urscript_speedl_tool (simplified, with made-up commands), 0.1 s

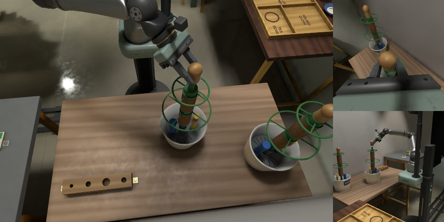R 85 486 368, 63 66 -41, -55 0 -84, 38. Camera 980, 1 89 45, 100 -1 0

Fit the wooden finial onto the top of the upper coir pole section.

speedl(in_tool([-0.016, -0.001, 0.017, 0.00, 0.00, 0.00]), a=5)
rq_move(189)
